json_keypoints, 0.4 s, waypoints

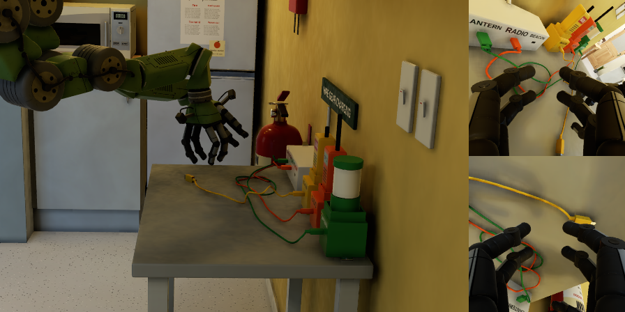R 516 195 78, 13 -1 -99, -74 67 -11, 39, tips 18 -27 146, 18 28 146, -18 27 147, -18 -27 147. L 600 306 116, 52 -79 -32, -48 -59 66, 29, tips 18 22 146, 18 -22 146, -18 -22 146, -18 22 147. Base. Camera 443 -1572 552, 8 96 -26, 100 -7 3
{"right": {"points": [499.5, 196.1, 197.3, 537.3, 175.4, 81.6, 494.0, 214.6, 75.3], "thumb": [18.1, -27.1, 146.3], "index": [18.4, 27.6, 146.4], "middle": [-18.4, 27.4, 146.6], "ring": [-18.4, -27.1, 146.9]}, "left": {"points": [536.7, 400.7, 154.7, 588.0, 291.9, 131.8, 611.2, 320.5, 99.9], "thumb": [18.0, 22.4, 146.5], "index": [18.4, -22.3, 146.2], "middle": [-18.4, -21.9, 146.4], "ring": [-18.4, 21.9, 146.6]}, "base": [0.0, 0.0, 0.000]}

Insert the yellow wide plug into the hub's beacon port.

{"right": {"points": [474.0, 232.5, 193.6, 509.4, 236.1, 75.3, 451.0, 229.0, 72.3], "thumb": [18.0, -27.5, 146.4], "middle": [-18.4, 26.9, 146.3], "ring": [-18.4, -27.4, 146.9]}, "left": {"points": [533.9, 421.9, 129.2, 594.9, 315.8, 133.7, 605.3, 330.9, 89.0], "thumb": [18.0, 22.5, 146.5], "index": [18.4, -22.4, 146.1], "middle": [-18.4, -22.0, 146.3], "ring": [-18.4, 22.4, 146.5]}}
